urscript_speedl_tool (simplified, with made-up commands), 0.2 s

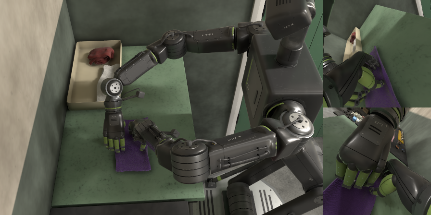R -150 1080 805, 3 100 -2, 6 -2 -100, 41, tips 15 13 125, 21 69 126, 4 70 125, -13 66 122, -28 72 109. L -75 1080 819, -18 98 2, 6 3 -100, 41, tips 14 -13 124, 21 -71 125, 4 -68 125, -13 -67 122, -28 -74 110. Base. Camera 1959, 0 74 68, 100 0 0

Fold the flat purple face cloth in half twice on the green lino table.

right: speedl(in_tool([-0.001, 0.010, 0.000, -0.05, -0.02, -0.01]), a=5)
right: rq_move(193)
right: set_thumb([0.000, 0.000, 0.000])
right: set_index([0.000, -0.025, -0.004])
right: set_middle([0.000, -0.013, 0.001])
right: set_ring([0.000, -0.020, 0.000])
right: set_little([0.005, -0.019, 0.000])
left: speedl(in_tool([-0.005, -0.011, -0.003, 0.02, -0.01, -0.01]), a=5)
left: rq_move(190)
left: set_thumb([0.000, 0.000, 0.000])
left: set_index([0.000, 0.000, 0.000])
left: set_middle([0.000, 0.016, 0.000])
left: set_ring([0.000, 0.019, 0.000])
left: set_little([0.000, 0.012, 0.000])
set_base([0.000, 0.000, 0.00])
